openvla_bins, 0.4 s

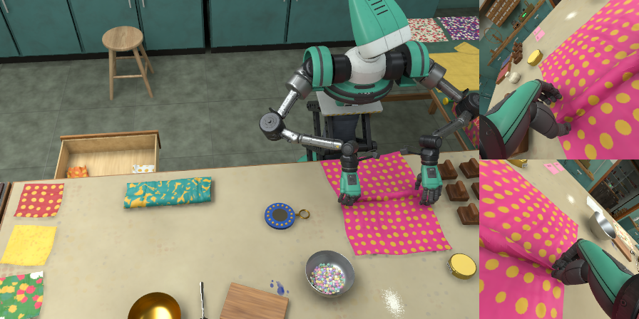R 430 164 1725, -1 66 75, 7 75 -66, 0, tips 15 37 126, 21 50 126, 4 48 126, -13 47 122, -28 49 109. L 714 141 1752, 0 67 74, -6 -74 67, 56, tips 15 -11 124, 21 -82 126, 4 -83 125, -13 -83 121, -28 -84 109. Base. Camera 2270, 1 -66 -75

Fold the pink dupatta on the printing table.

128 128 128 128 128 128 0 128 128 128 128 128 128 128 128 128 128 128 128 128 128 128 128 128 128 128 128 128 90 128 123 128 128 134 128 128 134 128 128 134 128 128 133 128 128 128 128
